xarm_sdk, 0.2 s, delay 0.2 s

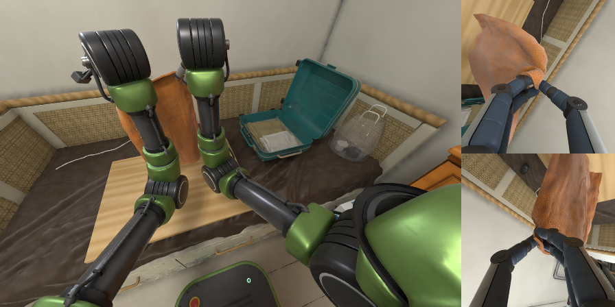R 638 -44 545, 69 34 -63, -67 62 -40, 0, tips 0 -5 145, 12 4 146, -12 8 148. L 642 124 541, 71 14 -69, 58 44 69, 0, tips 0 8 146, 12 -7 147, -12 -5 147. Base. Head -18 46. Camera 111 -25 722, 66 -21 -72, -31 -95 0
right.set_servo_cartesian([638.1, -44.5, 545.5, -147.5, 41.4, -109.8])
right.set_gripper_position(0)
right.move_thumb(0.0, -4.7, 144.9)
right.move_index(11.5, 4.3, 146.5)
right.move_middle(-11.5, 8.4, 147.9)
left.set_servo_cartesian([642.1, 123.7, 541.5, 135.2, 13.1, 114.1])
left.set_gripper_position(0)
left.move_thumb(0.0, 8.4, 146.1)
left.move_index(11.5, -7.0, 147.4)
left.move_middle(-11.5, -5.0, 146.6)
base.move(0.0, 0.0, 0.0)
head.move(-17.9, 46.0)

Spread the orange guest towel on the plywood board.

right.set_servo_cartesian([638.7, -47.0, 546.5, -147.3, 41.6, -109.9])
right.move_thumb(0.0, 22.9, 126.8)
right.move_index(11.5, -19.0, 133.7)
right.move_middle(-11.5, -18.0, 133.3)
left.set_servo_cartesian([642.1, 130.5, 538.7, 134.6, 12.3, 114.0])
left.set_gripper_position(184)
left.move_thumb(0.0, 26.9, 145.2)
left.move_index(11.5, -25.8, 146.7)
left.move_middle(-11.5, -25.9, 146.9)
base.move(0.0, 0.2, 0.0)
